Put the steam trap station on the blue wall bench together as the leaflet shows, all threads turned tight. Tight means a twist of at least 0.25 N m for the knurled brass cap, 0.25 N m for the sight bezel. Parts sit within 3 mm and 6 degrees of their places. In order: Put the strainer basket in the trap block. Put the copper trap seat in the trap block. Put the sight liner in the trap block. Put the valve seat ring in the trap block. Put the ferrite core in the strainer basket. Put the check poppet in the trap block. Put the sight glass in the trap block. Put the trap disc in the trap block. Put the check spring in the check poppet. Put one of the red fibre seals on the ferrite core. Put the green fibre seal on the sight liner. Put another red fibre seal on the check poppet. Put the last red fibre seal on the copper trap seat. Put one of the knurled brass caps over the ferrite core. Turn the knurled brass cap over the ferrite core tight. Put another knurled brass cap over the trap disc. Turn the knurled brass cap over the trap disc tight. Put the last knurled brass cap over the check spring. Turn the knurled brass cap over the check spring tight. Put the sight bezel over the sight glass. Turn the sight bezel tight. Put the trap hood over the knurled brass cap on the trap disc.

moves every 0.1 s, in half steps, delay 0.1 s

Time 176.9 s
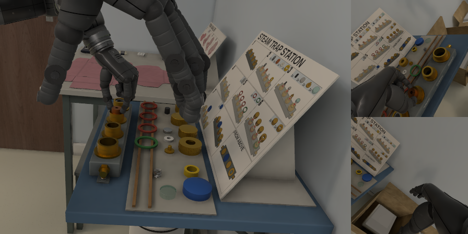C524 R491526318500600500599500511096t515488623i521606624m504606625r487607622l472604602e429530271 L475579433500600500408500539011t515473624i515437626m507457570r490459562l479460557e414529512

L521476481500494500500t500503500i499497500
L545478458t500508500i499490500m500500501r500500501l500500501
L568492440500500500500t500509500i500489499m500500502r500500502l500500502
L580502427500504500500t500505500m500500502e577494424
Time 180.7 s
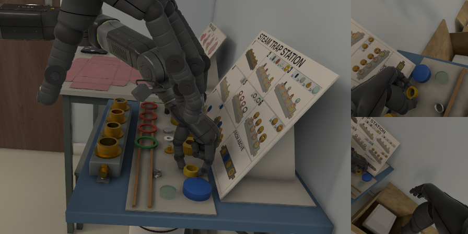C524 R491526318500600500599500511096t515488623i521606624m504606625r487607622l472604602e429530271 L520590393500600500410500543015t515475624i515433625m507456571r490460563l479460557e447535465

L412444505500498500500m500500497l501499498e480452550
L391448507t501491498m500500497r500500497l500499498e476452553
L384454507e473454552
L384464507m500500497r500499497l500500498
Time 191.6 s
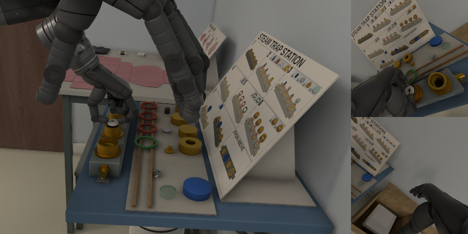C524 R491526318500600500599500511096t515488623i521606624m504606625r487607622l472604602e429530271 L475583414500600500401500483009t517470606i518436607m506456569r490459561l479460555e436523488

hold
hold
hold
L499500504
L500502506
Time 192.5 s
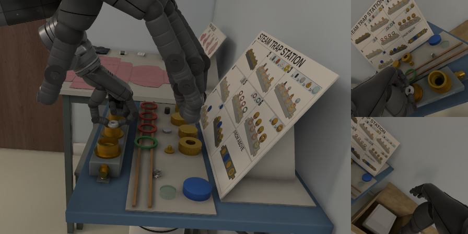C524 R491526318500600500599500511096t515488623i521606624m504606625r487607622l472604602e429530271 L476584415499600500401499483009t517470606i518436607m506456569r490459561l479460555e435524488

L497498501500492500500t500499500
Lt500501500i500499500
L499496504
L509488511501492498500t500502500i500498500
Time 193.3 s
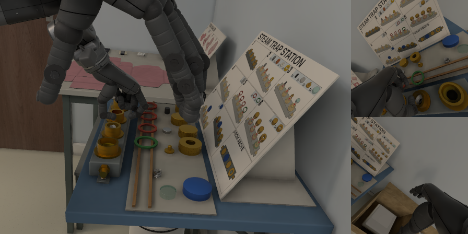C524 R491526318500600500599500511096t515488623i521606624m504606625r487607622l472604602e429529270 L483581421499600500411499454017t517476607i517431608m506456570r490459562l478460556e437522484

L564512550500412500500i500499500m500500504r500500502l501501502e528514452
L561516551500414500500r500500502l500500502e529522450
L561518551503416499500r500500502e525504441
L561518551503420499500l500500501e524506438
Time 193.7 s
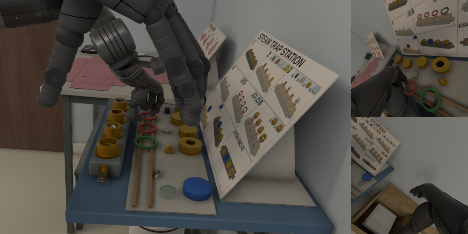C524 R492526318500600500599500511096t515488623i521606624m504606625r487607622l472604602e429530271 L496585430499600499453499412018t517476607i517430608m506456574r490459565l479461559e442524474

L558520548503430499500r500501501e523518440
L543524537500454500500
L531520527501476498500r500501501
L514514515501492498500
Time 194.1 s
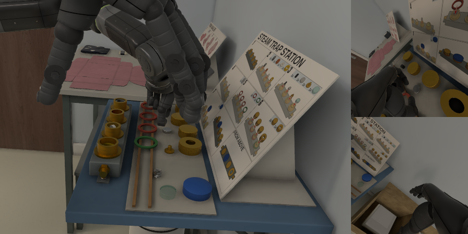C524 R491526318500600500599500511096t515488623i521606624m504606625r487607622l472604602e429530271 L506589438499600500487500401018t517476607i517430608m506456574r490460566l479461559e446528466

hold
hold
hold
hold
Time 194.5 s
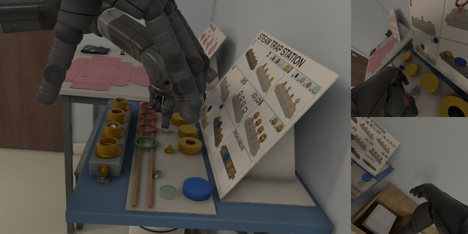C524 R491526318500600500599500511096t515488623i521606624m504606625r487607622l472604602e429530271 L507590438499600500488500401018t517476607i517430608m506456574r490460566l479461559e446529465

L497478501
L497464501
L497466501
hold
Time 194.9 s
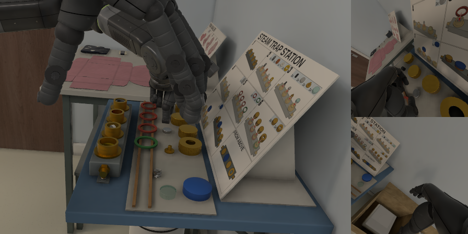C524 R491526318500600500599500511096t515488623i521606624m504606625r487607622l472604602e429530271 L507585438500600500487500401018t517476607i517430608m506456574r490460566l479461559e446527466

hold
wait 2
Lt500502504i499496506
Lt501511513i498485515
Lt502523516i498473515
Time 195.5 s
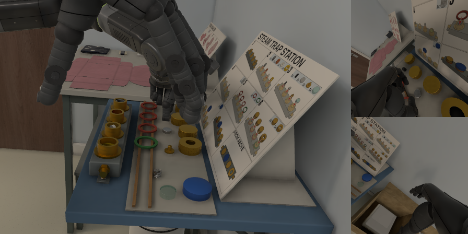C524 R491526318500600500599500511096t515488623i521606624m504606625r487607622l472604602e429530271 L507585438500600500487500401021t517478610i516427613m506456574r490460566l479461559e446527466

Lt501530511i500472507
Lt500524503
Lt497512499i501493499
Lt497504499
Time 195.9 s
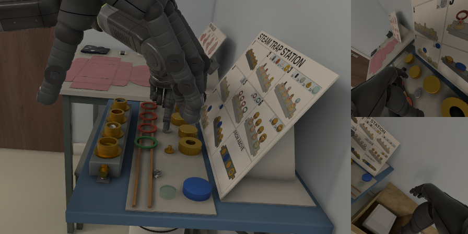C524 R491526318500600500599500511096t515488623i521606624m504606625r487607622l472604602e429530271 L507585438500600500487500401069t518510624i515396624m506456574r490460566l479461559e446527466

Li500499500
Lt499494501i500506502
L478484491500508500500t500489501i500511502e493482510
L453470476500520500500t500496501i500511502r500500499e483452520
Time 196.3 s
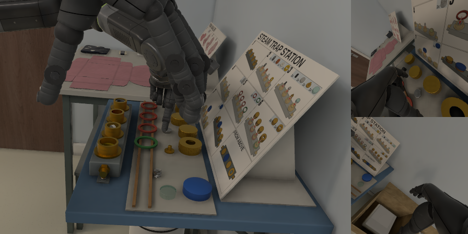C524 R491526318500600500599500511096t515488623i521606624m504606625r487607622l472604602e429530271 L506585438499600500486500401062t515505624i516401625m506456574r490460566l479461559e445526466

L427462460498546499500i500502500r499500500e474440536
L411466450500568500500t500499500i499500500e466448552
L401470447500584500500t500494500i500502500m500500499r500499499l500500499e464460558
L398476446499588502500t500498500i500502500m500500501r501500500l500500501e464464552
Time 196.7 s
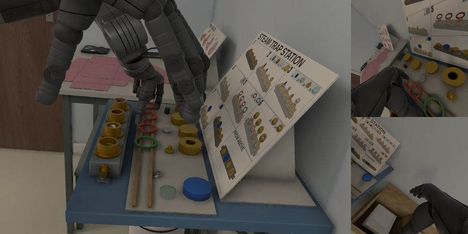C524 R491526318500600500599500511096t515488623i521606624m504606625r487607622l472604602e429530271 L490578428500600500447501415057t515502625i515405626m506456574r490460566l479461559e439515475

L400482445499588502500t500499500l500500501
L401486443499586502500t500498500i500503500m500500499r500500499l501500499
L408494447499588502500t499500500i499500500m500500499r499500500l501500500
L418500455497586501500t499500500i500499500m500500501
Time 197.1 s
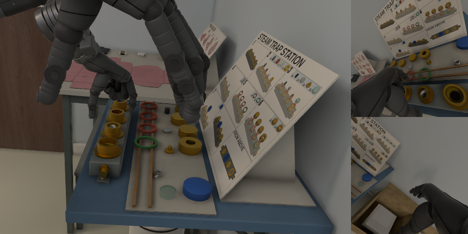C524 R491526318500600500599500511096t515488623i521606624m504606625r487607622l472604602e429530271 L470575417500600501408500461053t515501625i515408626m506456573r490460565l479461559e433511484

L441508468497568501500m500500501r500500501l500500501
L464514482497546501500t500499500
L485510493500524500500
L494504498
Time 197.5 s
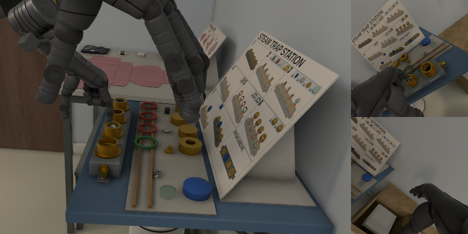C524 R491526318500600500599500511096t515488623i521606624m504606625r487607622l472604602e429530271 L462578413500600500400500496054t515501625i515406626m506456574r490460566l479461560e431514490

hold
hold
hold
L499500502
L503504503
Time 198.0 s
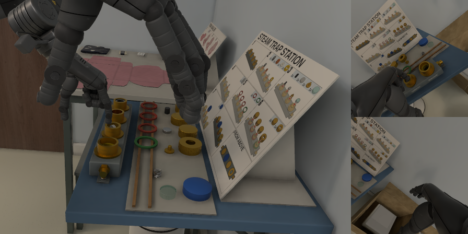C524 R491526318500600500599500511096t515488623i521606624m504606625r487607622l472604602e429530271 L462578412500600500400500497054t515500625i515406626m506456574r490460566l479461560e431514490

L503506503
L503508505
L501506504
L501506504
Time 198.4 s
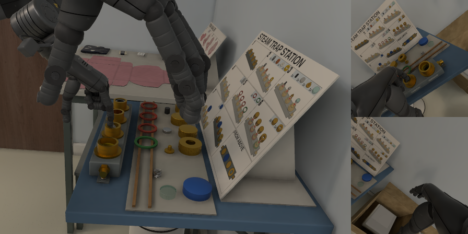C524 R491526318500600500599500511096t515488623i521606624m504606625r487607622l472604602e429530271 L463580413500600500400500497054t515500625i515406626m506456574r490460566l479461560e431516490

L501504504
L502504507i500499500
L504506508499500502500
L505508510
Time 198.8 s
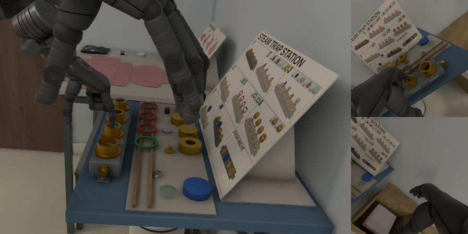C524 R491526317500600500599500511096t515488623i521606624m504606625r487607622l472604602e429530271 L464580413501600500400501497054t515500625i515406626m506456574r490460566l479461560e431516491

L497498501500500500500
L496500501
L498500499499500502500i499498499
Li499500500
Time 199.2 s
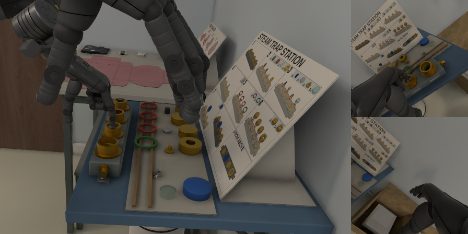C524 R491527318500600500599500511096t515488623i521606624m504606625r487607622l472604602e429530271 L464580413501600500400501497055t515500625i515405625m506456574r490460566l479461560e431516491

Li500501500
L495498503
L495496503
L496488501499500502500
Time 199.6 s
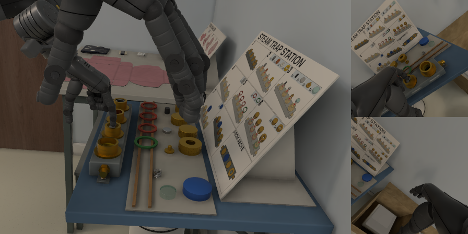C524 R491526318500600500599500511096t515488623i521606624m504606625r487607622l472604602e429530271 L464580413500600500400500497055t515500625i515405625m506456574r490460566l479461560e431516491

L496476501
L496454499
L497440501
L497452501
